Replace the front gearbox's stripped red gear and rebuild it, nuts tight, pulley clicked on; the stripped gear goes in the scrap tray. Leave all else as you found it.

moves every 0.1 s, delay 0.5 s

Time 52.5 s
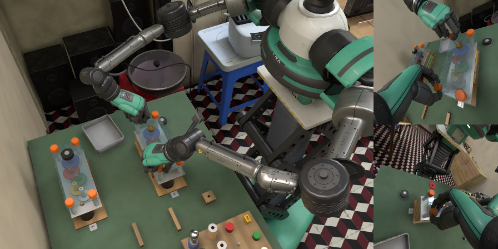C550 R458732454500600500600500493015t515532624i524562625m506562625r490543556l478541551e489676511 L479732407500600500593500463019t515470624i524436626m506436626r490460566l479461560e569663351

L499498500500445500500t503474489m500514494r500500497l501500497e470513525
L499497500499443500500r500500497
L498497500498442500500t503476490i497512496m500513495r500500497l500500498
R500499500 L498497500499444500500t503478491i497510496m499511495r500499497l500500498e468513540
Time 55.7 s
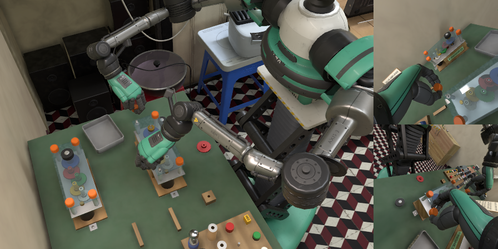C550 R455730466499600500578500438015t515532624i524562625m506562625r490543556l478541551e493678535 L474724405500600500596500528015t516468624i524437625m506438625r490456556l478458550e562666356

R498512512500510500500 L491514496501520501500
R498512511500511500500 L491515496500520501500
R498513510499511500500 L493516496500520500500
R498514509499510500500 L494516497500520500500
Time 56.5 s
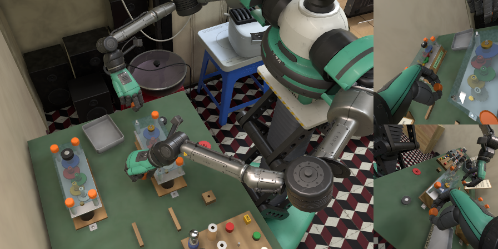C550 R453739476499600500556500417015t515532624i524562625m506562625r490543556l478541551e499680547 L466736401501600500596499472015t516468624i524437625m506438625r490456556l478458550e562668356

R499516505500510500500 L498518499500520500500
R499516504500511500500 L499518499500514501500
R499516503499511500500 L499517499500508501500e494509509
R500516502499510500500 L499517499500504500500e494507508
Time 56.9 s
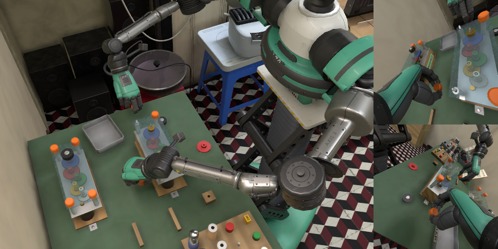C550 R452745479500600500543500410015t515532624i524562625m506562625r490543556l478541551e502681551 L465743400500600500584500446015t516468624i524437625m506438625r490456556l478458550e560672360

R500516502500510500500e504500505 L499517500
R500515502500511500500 L499517500
R499513501500511501500 L499515499
R501513501500510500500 L500515499
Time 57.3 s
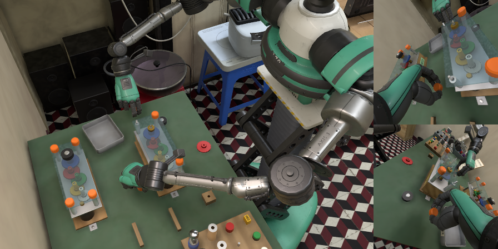C550 R452752481500600500528500404015t515532624i524562625m506562625r490543556l478541551e504683553 L464750400500600500572500430015t516468624i524437625m506438625r490456556l478458550e557678364

R500510500500510500500 L500512500
R500508500499511500500 L500510500
R500507500500511501500t501518494m500491496 L500508500
R500507501500511500500 L500507500
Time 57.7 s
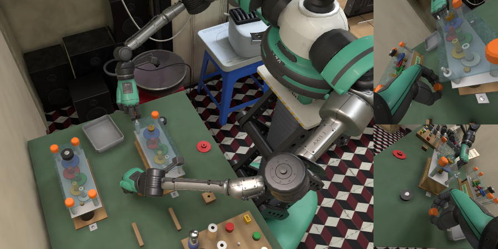C550 R452759482500600500513500401015t515532624i524562625m506562625r490543556l478541551e506684555 L463758400501600500570499429015t516468624i524437625m506438625r490456556l478458550e556681368

R500505500500510500500 L501506500
R501505500500510500500 L501506500
R501504499500511500500 L500505500
R501503499499511500500 L500504500
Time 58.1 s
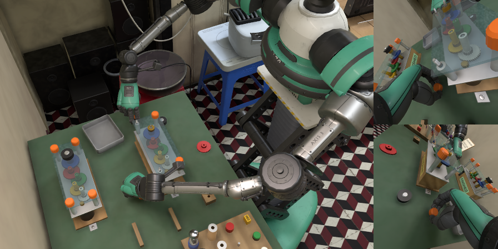C550 R452763482500600500498500400015t515532624i524562625m506562625r490543556l478541551e508684557 L463762399500600500571500429015t516468624i524437625m506438625r490456556l478458550e555684370

R500503500500510500500t501513496i499493498m499493497 L500502500t500488496i499506498m500506498
Rt500505499i500498499m500498499 Lt500496499i500502500m500502500
Rt500499500i500501500m500501500 L500503500500499500500t500501500i500499500m500499500
Rt500499500i500501500 Lt500501500i500498500m500498500
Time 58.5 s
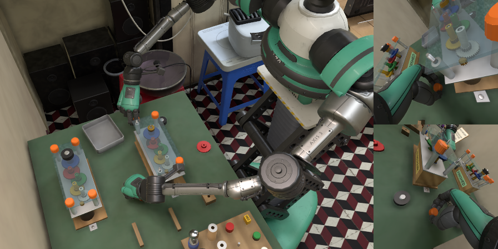C550 R452765482500600500483500401015t515532624i524562625m507562625r490543556l478541551e509684559 L463765400500600500570500429015t516468624i524437625m506438625r490456556l478458550e555685371

Rt500498500i499502500m500502500 Lt500501500i500497500m500498500
Rt500498500i500502500m500502500 Lt500502500i500497500m500497500
Rt500494500i500506500m500507500r500499501l500499501 Lt500507500i500494500m500494500r500501501l500501501
Rt500493500i500507500m500507500r500499502l501498503 Lt500510500i499492500m500492500r500501502l501503503
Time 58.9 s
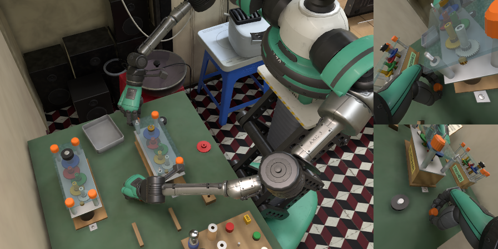C550 R452766482500600500474500403017t515531624i524564625m506563625r490543556l478541551e510684560 L463765400500600500571500429017t516469624i524437625m506437625r490456556l478458550e555685372

Ri500504500m500505500r500498506l501498505 Lt499511501i499491501m500492501r500502506l500501504
R499500500r500499504 Lt499510501i500492501m500493501r500501504l501501506
Rr500497504 Lt499508501i500493501r500502506l501501505
Rr500498504l500500502 Lr500501505l501501504
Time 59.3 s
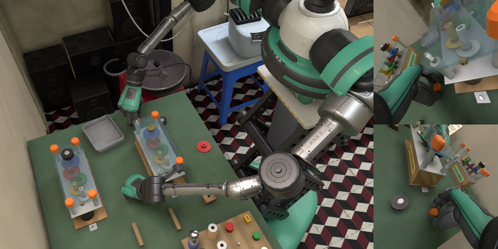C550 R452766482500600500474500403023t515528624i524567625m506566625r490543556l478541551e510684560 L463765400500600500571500430021t516470623i524434625m506434625r490457556l478458551e555685372

Lt500499500i500499500m500499500r500501504
Rl500500502 Lt501490499i500504500m500504500r500500501
Rr500501501l500500502 Lt501481496i500509499m500508498r500500497l500500498
R500498500500504500500r500501501 L501500500500503500500t502473492i499514497m500513496l501500497
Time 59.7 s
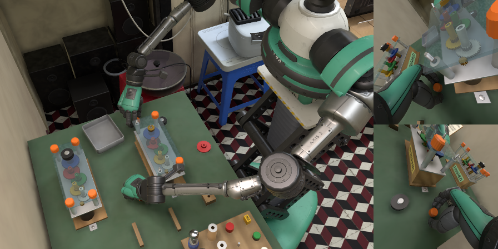C550 R452766482500600500475500403033t515523624i524571625m506571625r490541561l479539556e510684560 L463765400500600500571500430036t515478624i523428625m506427625r490459562l479461557e555685372

R500494500499512500500r500501501 L501494499500509500500t499507501i501501500m500498501r500500502l500500501
R501490500499517500500 L501486499500514500500t499515503r500500502l500500502
R501488500500516500500 L500482500500513500500t499516503i501495501m500495502r500500502
Lt500507501i500498500m500498500r500500501l500500501
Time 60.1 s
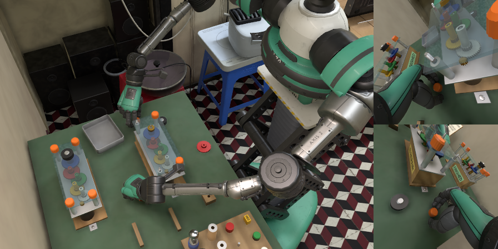C550 R452766482500600500475500403033t515523624i524571625m506571625r490539565l478539558e510684560 L463765400500600500571500430026t516470623i523428625m506430624r490460564l479461558e555685372

Lt500501500
Lt500498500m500501500
R500498500500502500500i500501500 L500498500t500498500m500501500
R500494500500509500500t500507499i500498500m500497499 L500493500t501491499i499503500m500503499r500500499l501500499
